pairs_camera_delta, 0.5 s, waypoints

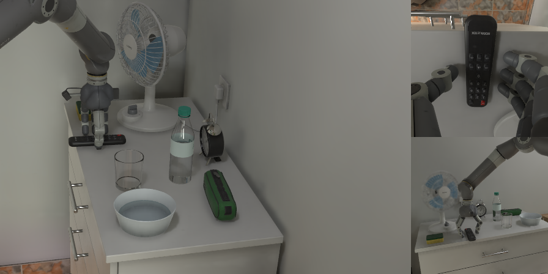R -333 -7 2099, -7 89 44, -25 -45 86, 70, tips 0 -48 176, 30 46 178, 0 46 178, -30 46 178. Camera 967, 7 -90 -44

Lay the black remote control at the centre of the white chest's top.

position x=+0 y=+4 z=+2 grip=+1 thumb thumb_x=+0 thumb_y=+0 thumb_z=+0 index index_x=+0 index_y=+0 index_z=+0 middle middle_x=+0 middle_y=+0 middle_z=+0 ring ring_x=+0 ring_y=+0 ring_z=+0
